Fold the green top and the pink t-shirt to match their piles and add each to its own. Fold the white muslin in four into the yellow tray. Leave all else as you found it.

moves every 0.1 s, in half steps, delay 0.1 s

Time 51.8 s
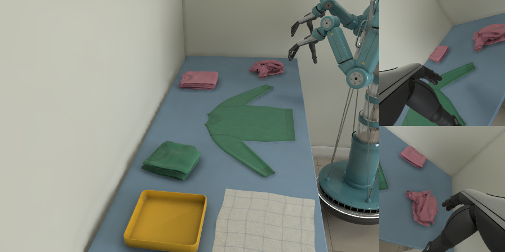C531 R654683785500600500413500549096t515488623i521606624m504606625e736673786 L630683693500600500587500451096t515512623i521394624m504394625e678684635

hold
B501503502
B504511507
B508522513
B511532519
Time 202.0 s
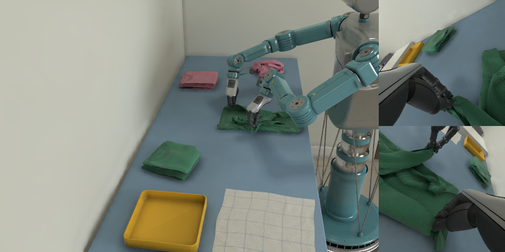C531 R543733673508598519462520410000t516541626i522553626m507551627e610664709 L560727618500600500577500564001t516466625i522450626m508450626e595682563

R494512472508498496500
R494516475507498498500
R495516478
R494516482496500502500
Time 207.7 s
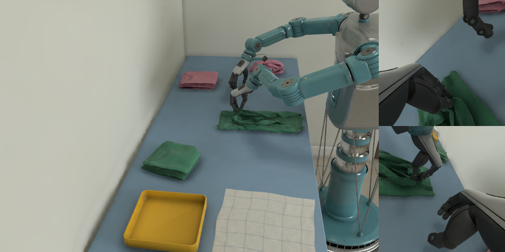C531 R554721705500600499418500442043t515518624i521576626m504576626e637660751 L548734663500600499599500487001t518466625i522449626m508450625e592675590

L492522501
R502502501 L496512499500502500500
hold
hold
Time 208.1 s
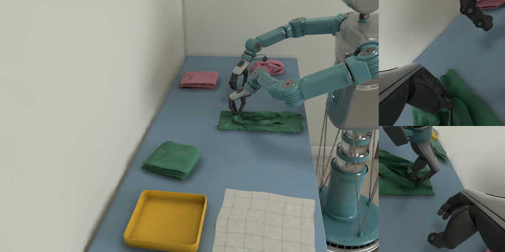C531 R555722705500600499418500443043t515518624i521576626m504576626e637660751 L547736663500600500599500486001t518466625i522449626m508450625e593676590

L500500500
hold
L497502500t502466484i497521489m497510494
L496502502t499485494i499503498m497497499
L494504501t498508499i500484501m498481501
L493504502t498517499i499477499m498478500
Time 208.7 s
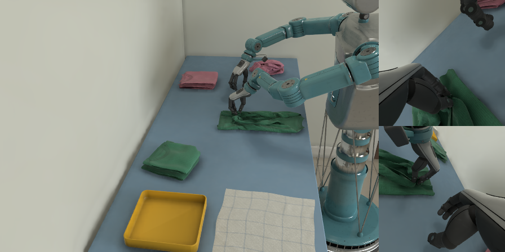C531 R555722705500600499418500443043t515518624i521576626m504576626e637660751 L547736664500600500599500486002t517465625i522447626m505448625e593676591

L493504502t498521500i499477498m498481499
L493502502t499513500i500486499m499488499
L493502502t500504500i500495500m500494500
L493504502
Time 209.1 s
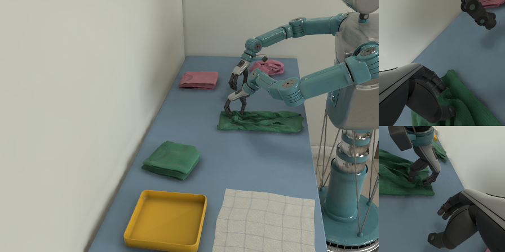C531 R555722705500600499418500443043t515518624i521576626m504576626e637660751 L545737664500600500599500486043t515483624i521423625m504425625e593676592

L493504499i500501500
L493502499
L492500501
L493500502
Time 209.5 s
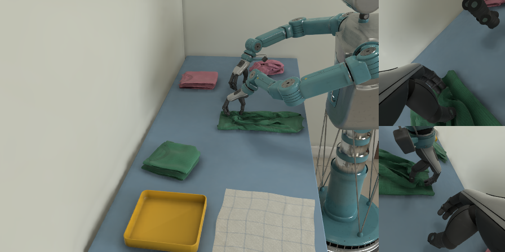C531 R555722705500600499418500443043t515518624i521576626m504576626e637660751 L543737664500600500599500486044t515483624i521424625m504424625e593676593

L494500501
hold
hold
hold
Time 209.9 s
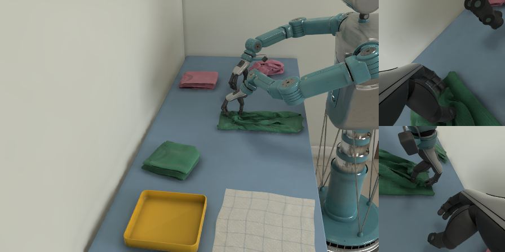C531 R555722705500600499418500443043t515518624i521576626m504576626e637660751 L543737664500600500599500486044t515483624i521424625m504424625e593676593

R498500496500502500500 L498484499
R496500492500504500500 L497466497500502500500
R492500481500508500500 L493450492500506500500
R490500474500510500500 L491444485500510500500
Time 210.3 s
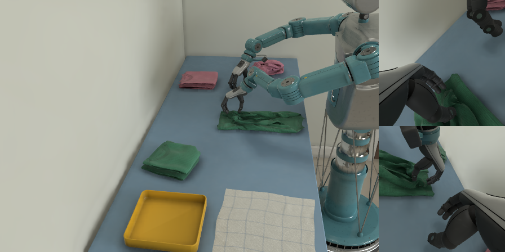C531 R554722703500600499416500445043t515518624i521576626m504576626e636661750 L542731664500600500599500484043t515482624i521424625m504424625e591674591

R486500466500512500500 L489450468500518500500e477472446
R482500462502514501500 L489460450501526498500
R479500460502514501500 L487472433501528498500
R480498458500512500500e470496473 L486480427500528500500
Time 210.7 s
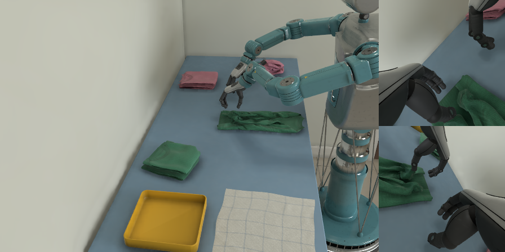C531 R550722694500600500411500454043t515518624i521576626m504576626e631662746 L539722652500600500594500466043t515482624i521424625m504424625e587669577

R480500458500514500500 L485490426500530500500
R479502460500516500500 L485496426500530500500
R482504462500516500500 L485504426500528497500
R484504466500514500500 L486506432500526497500
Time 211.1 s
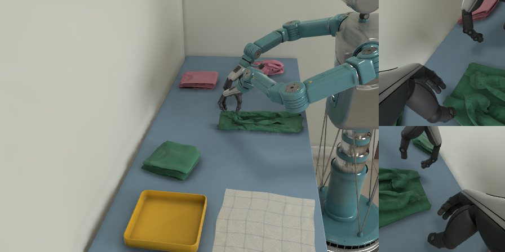C531 R546722686500600500407500464043t515518624i521576626m504576626e626662740 L536721637500600500585500447043t515482624i521424625m504424625e588667560

R487506472500512500500 L487508446500522500500
R491506480500508500500 L489508460500518500500
R495502491500504500500 L495506478
hold
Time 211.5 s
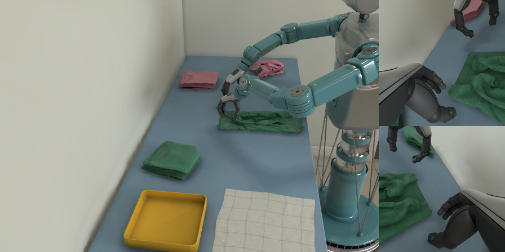C531 R544723683500600500405500469043t515518624i521576626m504576626e623663736 L534723630500600500579500438043t515482624i521424625m504424625e590666552

R500500500 L500502500500500500500
hold
L500500500
R498500496500498500500 L499500504500504500500
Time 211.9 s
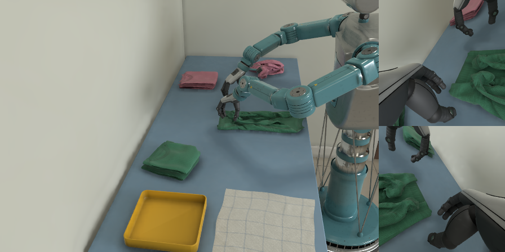C531 R544723683500600500405500469043t515518624i521576626m504576626e623663736 L534723630500600500579500438043t515482624i521424625m504424625e590666552

R493502489500492500500 L497500510500508500500e494492508
R485504483500484500500 L493504515500516500500e493494515
R482506478500478500500 L491506518500522500500e492494519
R480508474499474502500 L488510521500526500500
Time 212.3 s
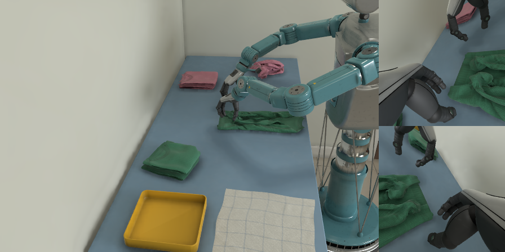C531 R542724680501600500409500460043t515518624i521576626m504576626e621663733 L533724632500600500572500430043t515482624i521424625m504424625e589665554

R480514474499470502500 L487514523500530500500
R480520474500468500500 L488520521500532500500
R480522477500466500500 L489522520500532500500
R484524482502466501500 L492524517500534500500
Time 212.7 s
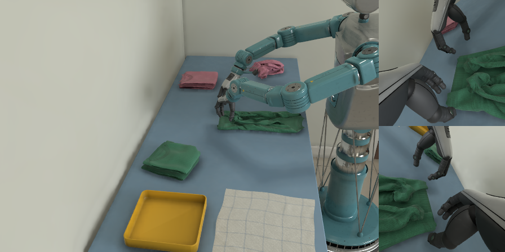C531 R537728674501600500422500438043t515518624i521576626m504576626e617665725 L531728637500600500552500415043t515482624i521424625m504424625e587666562

R487524487502468501500 L492524514500534500500
R490528490500474500500 L491528511500526500500
R491536492500484500500 L494536508500516500500
R491538495502492501500 L495538506
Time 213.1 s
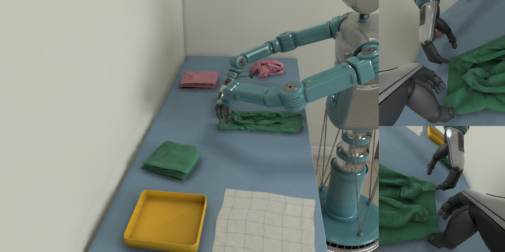C531 R535735672501600500433500426043t515518624i521576626m504576626e614669716 L529734639501600500538500407043t515482624i521424625m504424625e588670570

R494536498 L495536503500502503500
R496532499 L496532502
R497526500 L499526502
R500518500 L499516502
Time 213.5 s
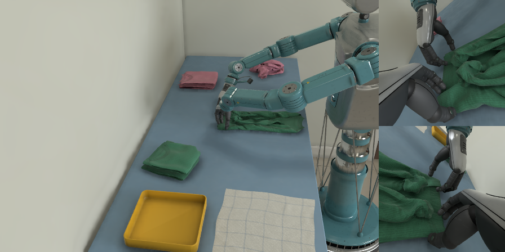C531 R534740672500600500433500426043t515518624i521576625m504576626e614672710 L528740640500600500537500407043t515482624i521424625m504424625e589673574

L500508500
hold
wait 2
Rt500502500i500499500m500499500 Lt500499500m500501500
Rt500505500i500495500m500495500 Lt500495500i500504500m500505500
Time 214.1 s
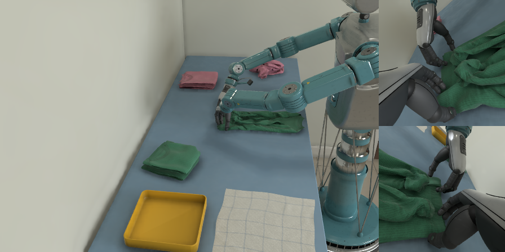C531 R534741671500600500433500426042t515519624i521575625m504575625e614672710 L528741640499600501538501407043t515482624i521424625m504425625e589673575

hold
Rt500504500i500495500m500495500 Lm500504500
Rt500504500i500495500m500495500 Lt500496500i500504500m500504500
Ri500495500m500495500 Lm500504500
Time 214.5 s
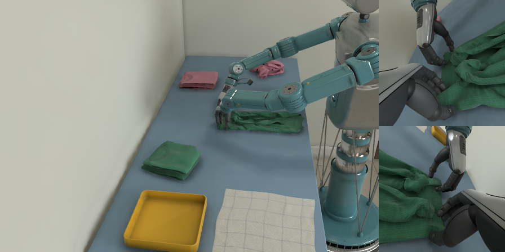C531 R534741671499600500433499426032t515523624i521570625m504570626e614672710 L528741640499600501538501407034t515478624i521428625m504429625e589673575

Rt500503500i500495500m500495500 Lt500496500i500504500m500504500
Rt500504500i500495500m500494500 Lt500496500i500504500m500504500
Ri500495500m500494500 Lt500496500i500504500m500504500
Rt500504500i500494500m500494500 Lt499496500i500504500m500505500
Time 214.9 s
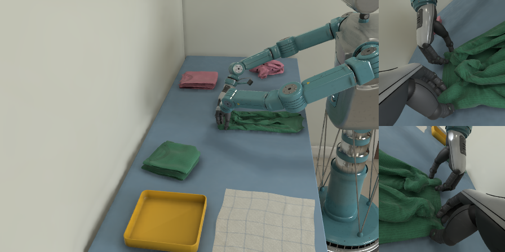C531 R534740671499600500433499426022t515527624i521566626m504563626e614672710 L528741640499600501538501407025t516473624i521431625m504435625e589673575

Rt500504500i500494500m500494500 Lt499496500i500505500m500505500
Rt500504500i500493499m500494499 Lt500496500i500505500m500505500
Rt500504500i500493499m500494499 Lt500496500i500505500m500505500
Rt500504500i500493499m500494499 Lt500496500i500506500m500505500
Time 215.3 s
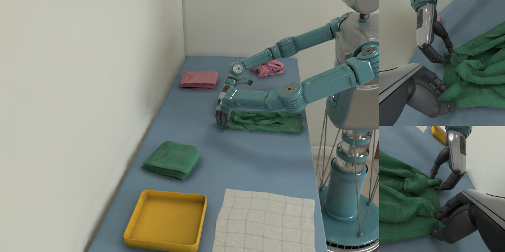C531 R534740671499600500433499426012t516531624i521560626m504556625e614672710 L528740640499600501538501407017t515469624i521434626m504441625e589673575

Rt499505500i500494500m500495500 Lt500496500i500507500m500505500
Rt499505500i500499500m500495500 Lt500495500i500508499m500505500
Rt500505500m500495500 Lt500495500i500503499m500505500
Rt500506499m500494499 Lt500495500m500506500
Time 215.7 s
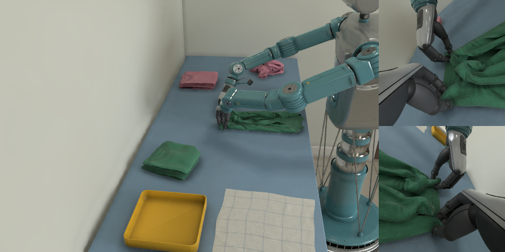C531 R534740671499600500433499426007t515534625i521559626m504553626e614672710 L528740641499600501538501407009t515465625i521438626m504445626e589673575

Rt500507499m500493499 Lt500494499m500506499
Lt500494499m500502499
Rt500505499i500496499m500497498 Lt500493500
Rt502519493i499487495m501492495 Lt500496499i500503500m500503499
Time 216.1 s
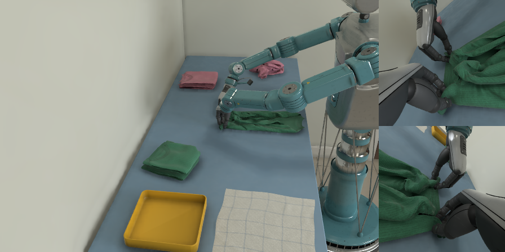C531 R534740671500600500433500426005t515536625i521559626m503551627e614672710 L528740640499600501537501407006t515463625i521437626m504446626e589673575

Rt503531487i498479492m502488493 L498506496498500499500t501483493i499512496m500509496
R500506503t505536481i498477489m502485491 Lt503470486i499521492m501514494
Lt504464481i499523490m501516492
Lt505465482
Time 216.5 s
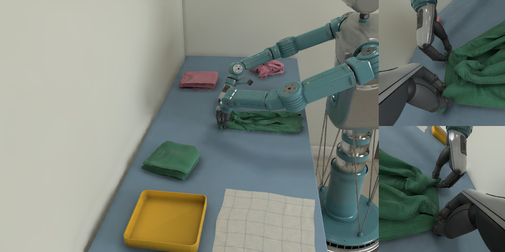C531 R534741671500600500433500426001t516537625i521554624m504551627e614672709 L528740640500600501537501407001t516461625i524444624m505446626e589673575

Rt504536482m501485492
L501506498i491515493
Li491514493
Li492516493
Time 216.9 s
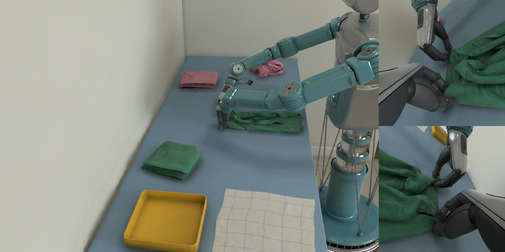C531 R534741671500600500433500426000t516537625i522554624m503551626e614672709 L528740640500600501537501407001t517461625i524444624m508446627e589673575

Li496518492
hold
hold
Li502517492
hold
